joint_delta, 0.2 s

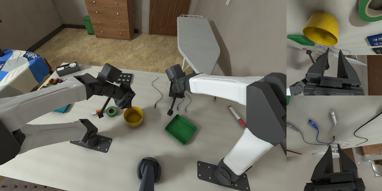R joints 42 14 112 23 116 33, 400 -67 915, 63 -1 -77, -1 100 -3, 20. L joints 25 -36 143 34 72 -18, 253 165 957, 39 -53 -75, 77 63 -5, 31. Camera -65 7 1470, 60 15 -78, 24 -97 0

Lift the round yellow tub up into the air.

R480527500466477488500 L507523529456512540493
